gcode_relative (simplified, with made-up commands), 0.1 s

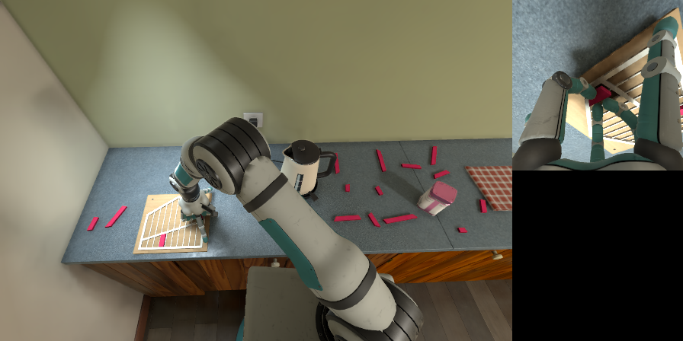R 422 438 27, 0 0 -100, -9 100 0, 17, tips 0 -17 133, 106 -35 135, 9 13 133, -10 13 132, -110 -36 132. Base. Camera 15 195 905, 59 3 -81, 6 -100 0

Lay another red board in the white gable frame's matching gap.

G91 G1 X0.2 Y0.0 Z-2.2 A0.0 B0.0 C0.0 S14.8
